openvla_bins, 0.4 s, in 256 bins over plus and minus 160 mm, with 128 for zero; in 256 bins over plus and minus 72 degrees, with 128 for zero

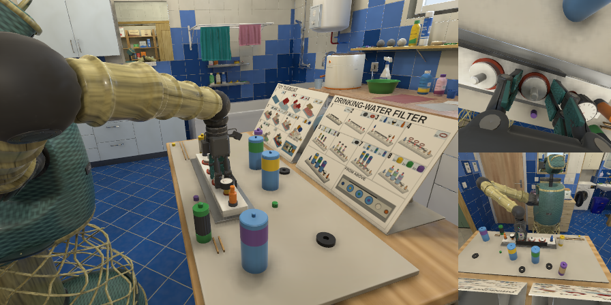R -28 79 801, 5 93 38, 28 35 -89, 55. Base. Camera 431, -5 -93 -37

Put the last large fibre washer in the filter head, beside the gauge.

127 128 128 128 128 128 156 128 128 128
